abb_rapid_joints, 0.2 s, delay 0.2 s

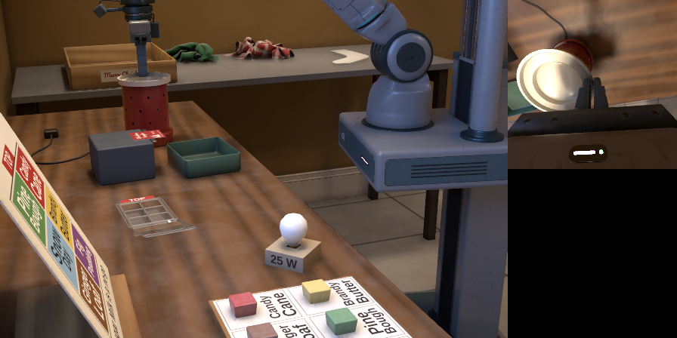R joints -3 41 -28 73 19 71 149, 647 -138 161, -1 0 -100, 10 -100 0, 5. Torso joints 432. Camera 530 1412 421, -9 -94 -32, -99 10 -2
MoveAbsJ [-3.3,41.0,-28.4,73.0,19.1,71.1,148.9], vmax, fine, tool0;
g_MoveTo 4.5;
Set_torso [431.7];

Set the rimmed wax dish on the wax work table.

MoveAbsJ [-3.2,40.3,-28.6,71.8,18.7,72.9,149.1], vmax, fine, tool0;
g_MoveTo 0.0;
